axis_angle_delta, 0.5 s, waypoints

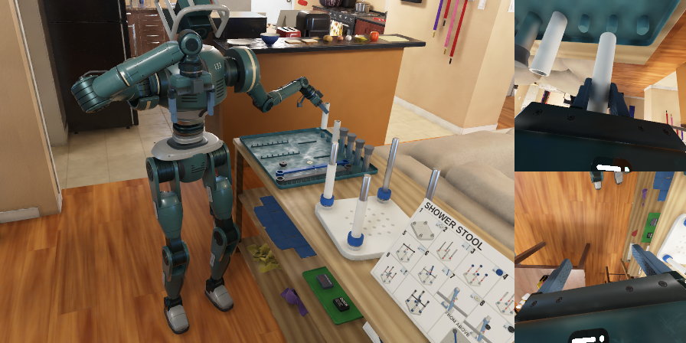R 377 -178 478, 0 0 -100, 0 100 0, 110. L -62 848 167, 35 62 -71, -87 50 1, 31. Base. Camera 1397 -696 909, -70 53 -48, 58 81 4

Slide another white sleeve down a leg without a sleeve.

right position: 0.0 0.0 0.0
left position: 11.6 -12.5 9.5; rotation: 0.02 -0.01 -1.00 4.5; gripper: 0.0
base: 0.0 0.0 0.0
